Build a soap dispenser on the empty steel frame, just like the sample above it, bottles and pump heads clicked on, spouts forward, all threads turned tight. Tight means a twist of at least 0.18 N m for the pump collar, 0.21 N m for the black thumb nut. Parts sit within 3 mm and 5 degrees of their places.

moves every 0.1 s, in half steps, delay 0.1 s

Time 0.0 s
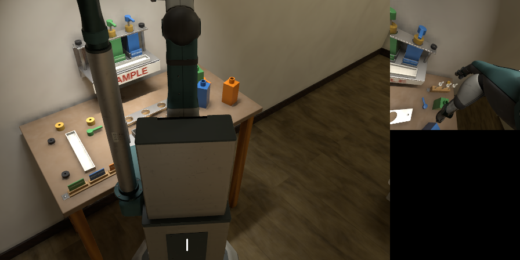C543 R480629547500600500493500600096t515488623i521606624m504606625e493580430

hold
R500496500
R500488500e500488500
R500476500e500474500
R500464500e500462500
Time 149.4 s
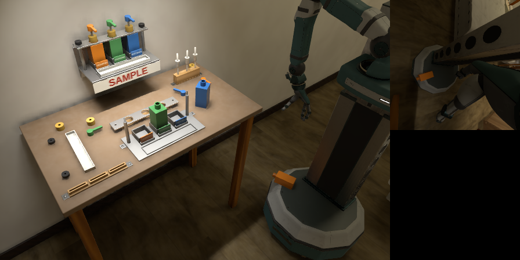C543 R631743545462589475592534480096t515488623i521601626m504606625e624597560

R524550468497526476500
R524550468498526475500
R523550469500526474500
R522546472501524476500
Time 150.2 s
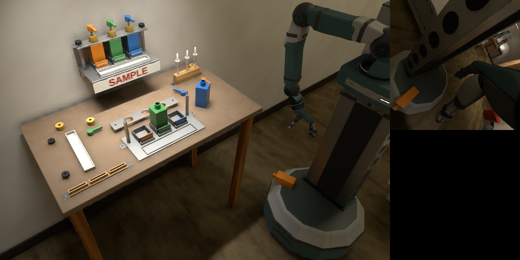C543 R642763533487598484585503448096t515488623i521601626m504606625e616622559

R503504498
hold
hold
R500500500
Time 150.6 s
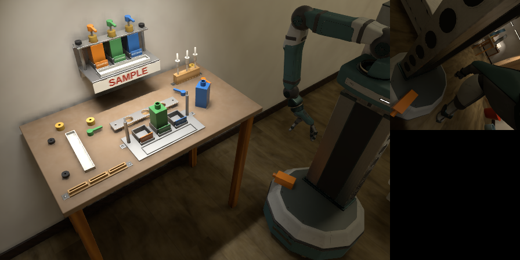C543 R643765532490598484584500446096t515488623i521601626m504606625e616625559

hold
R500506500
R500514500e498514501
R500522500e499524498
R500530500e499530498
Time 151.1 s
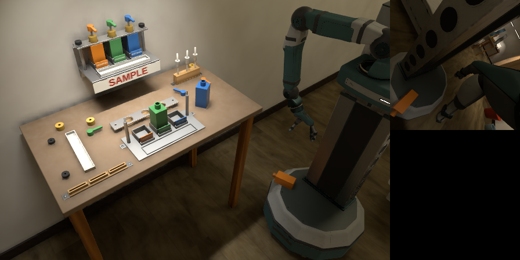C543 R643766532490598484584500446096t515488623i521601626m504606625e616626559

R500540500e499540498
R500548500e499548498
R500550500e500550500
R500550500e500550500
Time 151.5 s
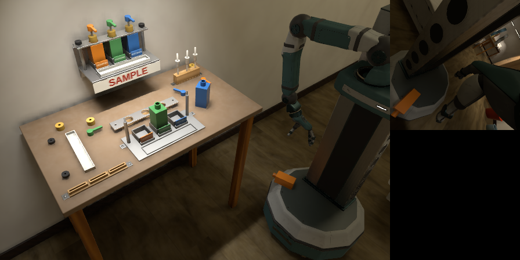C543 R643775532490598484584500446096t515488623i521601626m504606625e616635559

R500544500e500544500
R500540500e499540498
R500538500e499538498
R500534500e500534500
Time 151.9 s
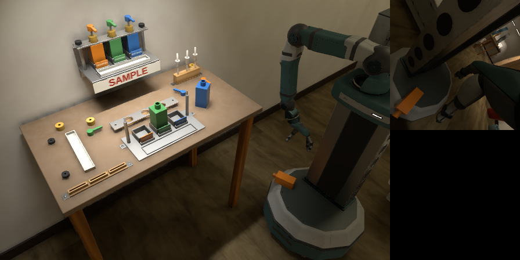C543 R643785532490598484584500446096t515488623i521601626m504606625e616645559

R500530500e500530500
R500528500e500530500
R500530500e497530499
R500534500e499534498
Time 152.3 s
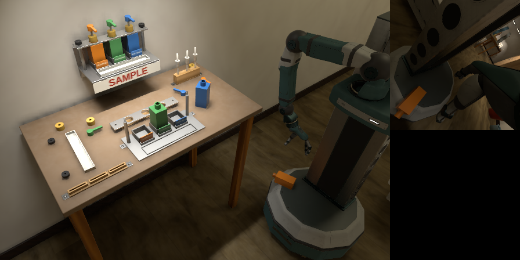C543 R643792532490598484584500446096t515488623i521601626m504606625e616652559

R500532500e500534500
R500530500e500530500
R500530500e500530500
R500530500e500530500
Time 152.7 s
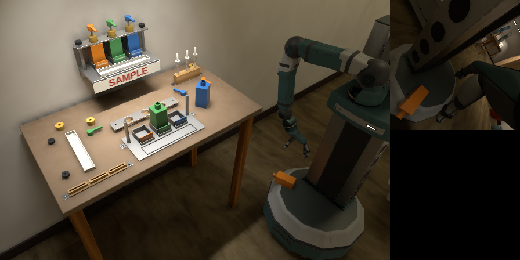C543 R643799532490598484584500446096t515488623i521601626m504606625e616659559

R500530500e500530500
R500530500e497530499
R500534500e499534498
R500534500e500534500
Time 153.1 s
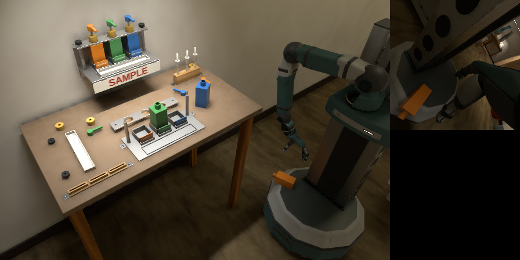C543 R643805532490598484584500446096t515488623i521601626m504606625e616665559

R500532500e500532500
R500532500e500532500
R500532500e497530499
R500534500e499536498
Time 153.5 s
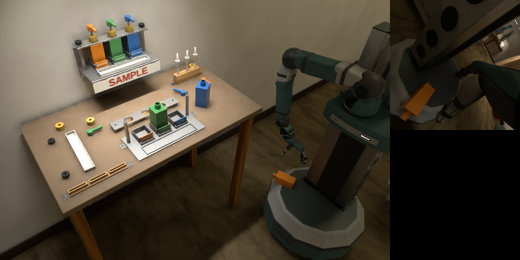C543 R643813532490598484584500446096t515488623i521601626m504606625e616673559

R500534500e500536500
R500532500e500532500
R500532500e500532500
R500530500e497532499
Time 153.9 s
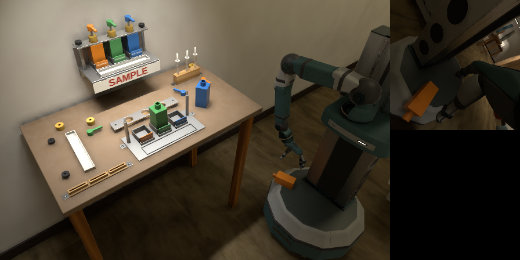C543 R643820532490598484584500446096t515488623i521601626m504606625e616680559

R500530500e500530500
R500526500e498526501
R500518500e498518501
hold
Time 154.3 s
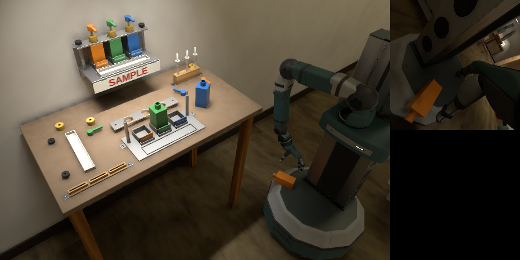C543 R643826532490598484584500446096t515488623i521601626m504606625e616686559

hold
hold
hold
hold
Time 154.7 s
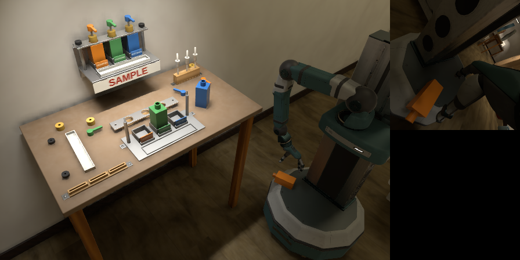C543 R643827532490598484584500446096t515488623i521601626m504606625e616687559

Ri500506498
Rt501494498i500512495m500504498
Rt500486493i500518491m500512493
Rt500480488i500521487m500515490
Rt502482486i500520486m500515488
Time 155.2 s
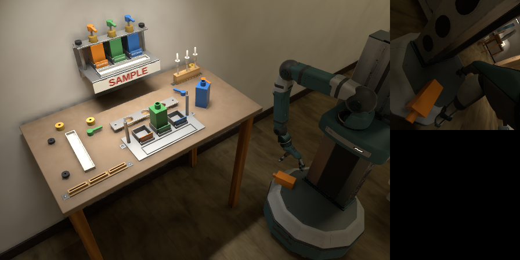C543 R643827532490598484584500446096t515478619i521612621m504614621e616687559

Rt500489490i501514489m500513490
Rt500495494i501507493m500509493
Rt498498497
Rt500499498i500500498
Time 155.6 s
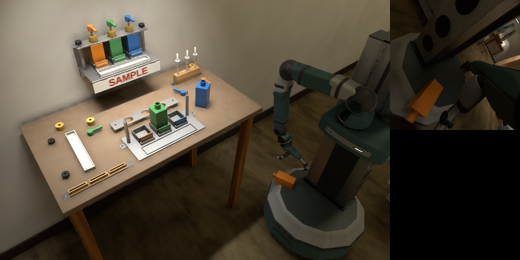C543 R643827532490598484584500446096t516464607i521630608m504629609e616687559

R500508500t500506506i500491507m500489509
R500526500t500512510i500487510m500488510
R499540498502500499500
R499544498t500508505
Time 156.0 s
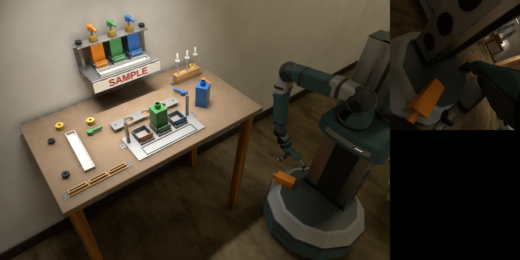C543 R643831532490598484584500446096t515471613i521620615m504620617e616690559

R500544500t500503502i500496502m500497501
R500544500t500494496i500499500m500499500
R500542500502502499500t500497498
R500540500t500500499i500501500
